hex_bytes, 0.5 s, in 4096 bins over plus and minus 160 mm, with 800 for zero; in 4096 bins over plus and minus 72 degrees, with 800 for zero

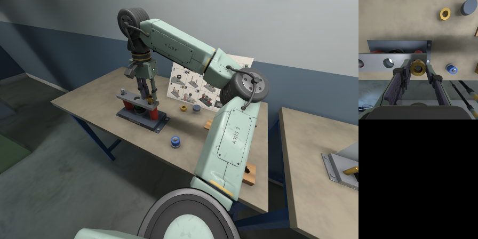R -129 300 439, 0 100 0, 89 0 -46, 36. Base. Head 10 46. Camera 470, 0 72 70, 100 0 0

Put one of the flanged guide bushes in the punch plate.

7F580584B800800800C6F800800800800800
